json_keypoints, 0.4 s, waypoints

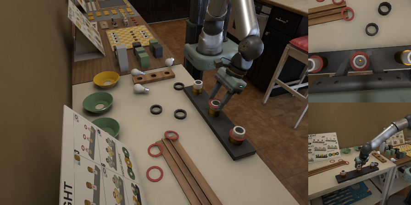R 549 -265 909, 1 -41 -91, -100 -1 -1, 54. Base. Camera 1051 -658 1424, -73 21 -65, 30 95 -3
{"arm": {"points": [548.0, -215.2, 1018.2, 586.0, -264.5, 909.3, 512.5, -265.2, 908.7]}, "base": [0.0, 0.0, 0.000]}

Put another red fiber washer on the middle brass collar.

{"arm": {"points": [547.4, -215.0, 1015.0, 584.7, -264.7, 906.4, 513.8, -265.2, 905.4]}}
